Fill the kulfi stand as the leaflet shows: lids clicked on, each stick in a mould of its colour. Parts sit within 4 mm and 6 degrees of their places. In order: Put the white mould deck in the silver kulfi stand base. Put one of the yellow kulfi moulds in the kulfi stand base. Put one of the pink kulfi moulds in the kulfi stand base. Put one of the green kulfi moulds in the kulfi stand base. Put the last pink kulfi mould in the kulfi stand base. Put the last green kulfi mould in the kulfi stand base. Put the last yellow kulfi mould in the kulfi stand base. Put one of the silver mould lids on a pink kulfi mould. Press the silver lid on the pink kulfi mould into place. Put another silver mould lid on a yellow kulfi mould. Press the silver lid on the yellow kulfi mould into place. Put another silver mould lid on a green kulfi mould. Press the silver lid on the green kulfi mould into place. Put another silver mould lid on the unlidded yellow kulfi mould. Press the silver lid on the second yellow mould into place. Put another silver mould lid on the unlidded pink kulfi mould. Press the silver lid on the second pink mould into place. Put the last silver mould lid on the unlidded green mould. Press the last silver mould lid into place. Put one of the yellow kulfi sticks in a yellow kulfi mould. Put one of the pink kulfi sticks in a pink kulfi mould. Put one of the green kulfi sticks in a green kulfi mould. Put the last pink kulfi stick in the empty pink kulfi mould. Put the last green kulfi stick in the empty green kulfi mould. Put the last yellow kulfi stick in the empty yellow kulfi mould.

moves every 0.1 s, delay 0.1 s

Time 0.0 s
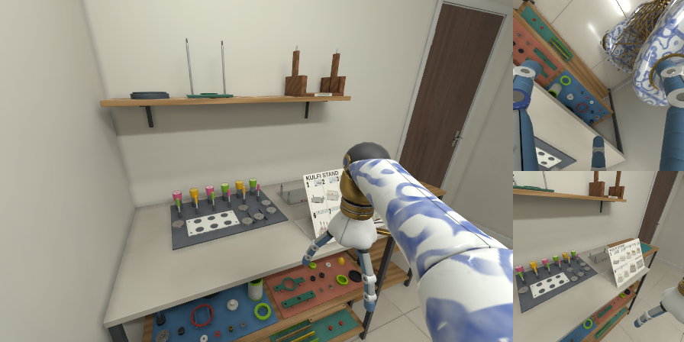C522 R550596338500600500425500434142t500418647i571541647m429541647e540551259 E458522

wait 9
R500499500
R500495500t500506500i495497500m505497500
R500491500t500512500i490494500m510494500
Rt500511500i490494500m510494500
R500498500t500509499i491495499m509495499
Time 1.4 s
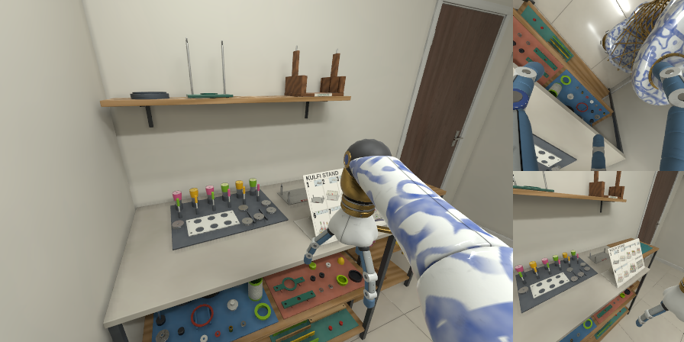C522 R550594338500600500425500434135t500424647i565538647m435538647e540551260 E458522

Rt500506500i491495500m509495500
Rt500505500i490495500m510495500
Rt500506500i490494500m510494500
Rt500507500i490494500m510494500
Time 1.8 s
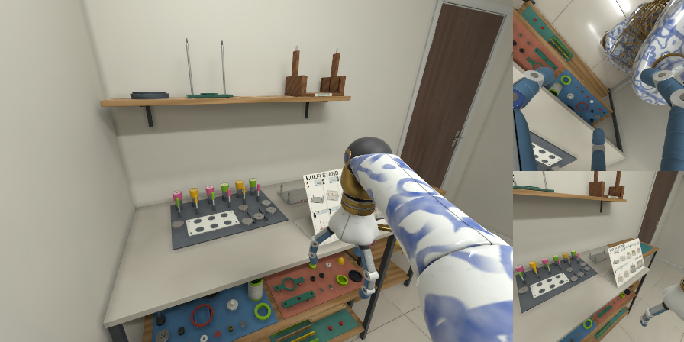C522 R550593338500600500425500434111t500434647i554531647m446531647e540551260 E458522

R500497500t500508500i490494500m510494500
R500493500t500508500i490494499m510494499e500493500
R500488500t500508500i490494495m510494495e500486500
R500483500t500508500i490494491m510494491e500481500
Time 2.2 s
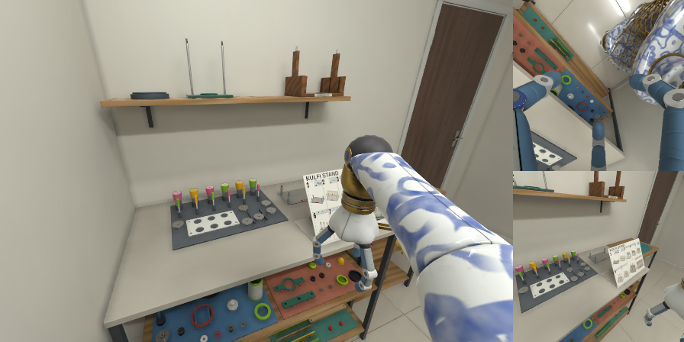C522 R550593338500600500425500434086t500444647i542524647m458524647e540551260 E458522

R500478500t500509500i489494487m511494487e500479501
R500473500t500510496i496498494m504498494e499478502
R500476500t500512492i496498495m504498495e499479501
R499479501t500512489e500479500
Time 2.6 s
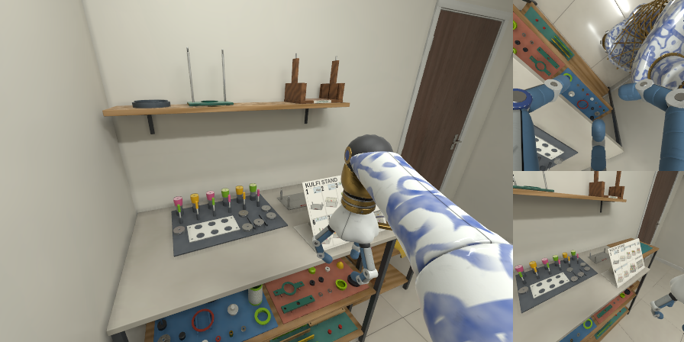C522 R550592338500600500425500434059t500455646i529517635m471517635e540551260 E458522

R500478501t500512491i496498498m504498498e500479500
R500479500t500514496i487492492m513492492e500479500
R500479500t500517496i477487484m523487484e500479500
R500479500t500493504i503502501m497502501e500479500
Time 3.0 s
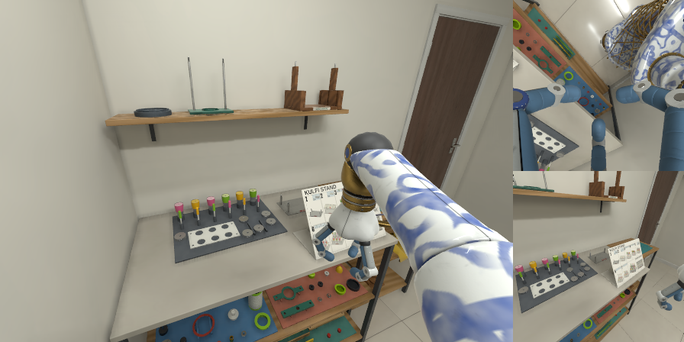C522 R550592338500600500425500434041t500471635i524514632m476514632e540551260 E458522

R500478500t500492499e500479500
R500479500t500501498i507504508m493504508e500479500
R500479500t500503496i504502503m496502503e500479500
R500479500t500498498i504502500m496502500e500479500
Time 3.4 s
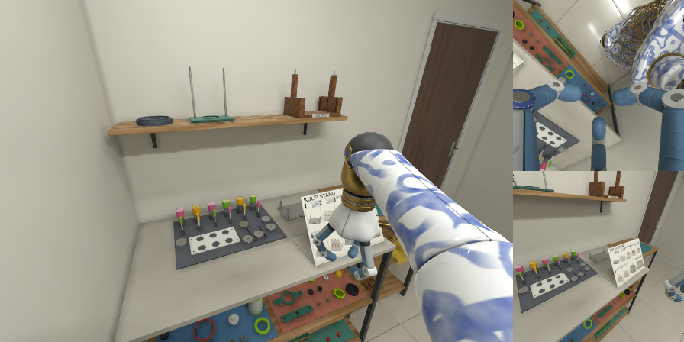C522 R550591338500600500425500434040t500471635i524514632m476514632e540551260 E458522

R500481500e500480500
R500480500e500480500
R500480500e501480500
R500480500e501479500
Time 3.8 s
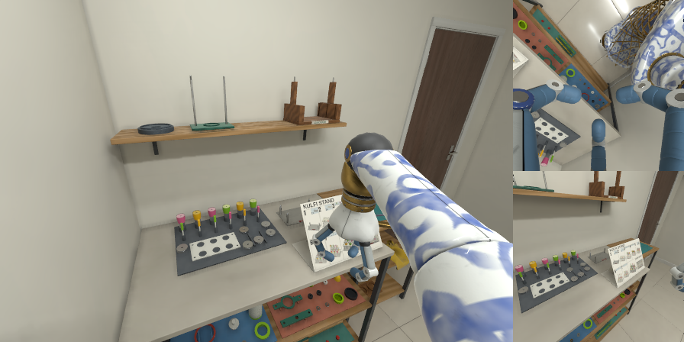C522 R550591338500600500425500434046t500469633i527516632m473516632e540551260 E458522

R500481500e500479500
R500483500e500479499
R500489500e501484499
R500494500e501492499
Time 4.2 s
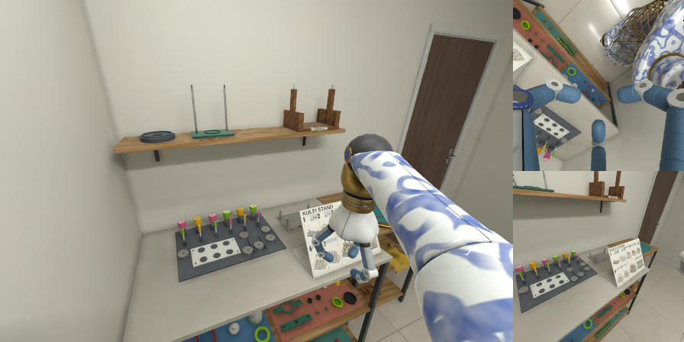C522 R550592338500600500425500434047t500469633i527516632m473516632e540551260 E458522

hold
hold
hold
hold
B501499499
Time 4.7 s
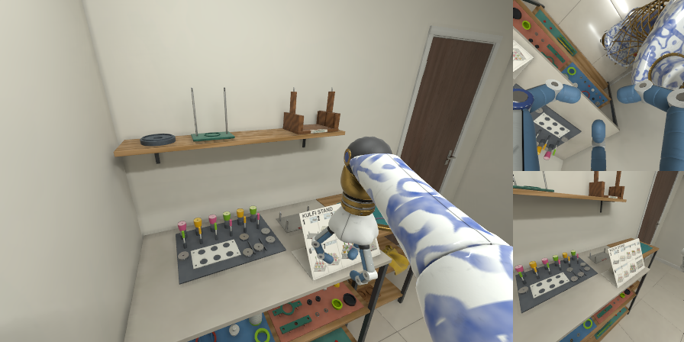C522 R550593338500600500425500434047t500469633i527516632m473516632e540551260 E458522

B503494496
B507486491
B512477486
B517468481
